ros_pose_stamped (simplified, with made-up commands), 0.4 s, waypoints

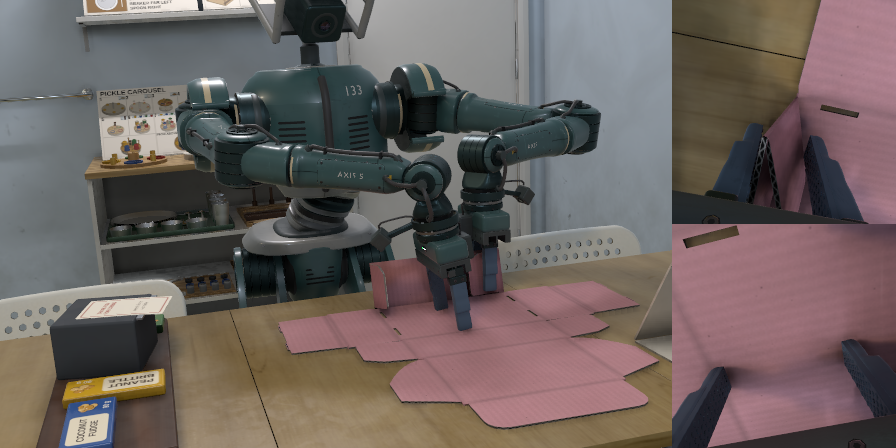R 522 90 16, 0 14 -99, -100 1 0, 88. L 428 185 27, 0 0 -100, 100 -2 0, 34. Base. Camera 1561 -309 398, -95 21 -21, 23 97 -6
right_pose: {position: {x: 0.5220, y: 0.0899, z: 0.0158}, orientation: {x: -0.700, y: 0.710, z: 0.050, w: 0.052}}
right_gripper: {position: 0.0876}
left_pose: {position: {x: 0.4275, y: 0.1851, z: 0.0270}, orientation: {x: 0.716, y: 0.698, z: 0.001, w: 0.003}}
left_gripper: {position: 0.0340}
base: {forward: 0.0000, left: 0.0000, turn_left: 0.000}

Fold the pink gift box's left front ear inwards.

right_pose: {position: {x: 0.5213, y: 0.0894, z: -0.0091}, orientation: {x: -0.700, y: 0.710, z: 0.050, w: 0.051}}
right_gripper: {position: 0.0879}
left_pose: {position: {x: 0.4324, y: 0.1827, z: 0.0250}, orientation: {x: 0.716, y: 0.698, z: -0.004, w: 0.002}}
left_gripper: {position: 0.0000}
base: {forward: 0.0000, left: -0.0001, turn_left: -0.001}
